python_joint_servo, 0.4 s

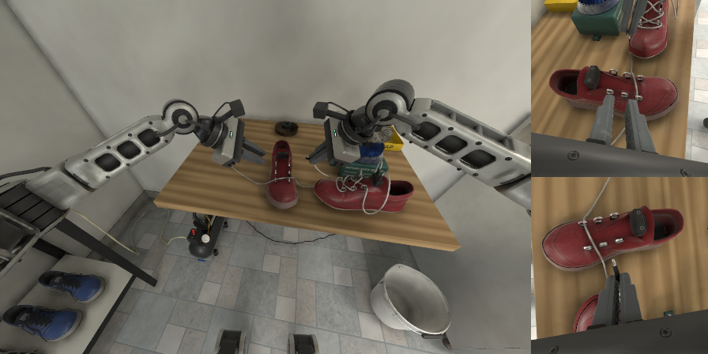R joints 69 44 -63 106 -105 74 -37, 502 -111 128, 33 40 -86, 93 -1 36, 4. L joints 59 39 -56 102 -95 60 -48, 494 36 134, 24 -72 -65, -94 0 -35, 15. Torso joints 406. Base. Camera 121 4 431, 71 3 -71, 5 -100 0
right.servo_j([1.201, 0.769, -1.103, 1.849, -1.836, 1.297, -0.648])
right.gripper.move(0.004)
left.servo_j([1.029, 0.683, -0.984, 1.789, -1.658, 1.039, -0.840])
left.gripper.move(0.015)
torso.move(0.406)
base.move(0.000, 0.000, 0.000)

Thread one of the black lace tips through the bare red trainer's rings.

right.servo_j([1.104, 0.702, -1.176, 1.797, -1.974, 1.194, -0.627])
right.gripper.move(0.000)
left.servo_j([0.991, 0.592, -1.039, 1.752, -1.754, 0.970, -0.808])
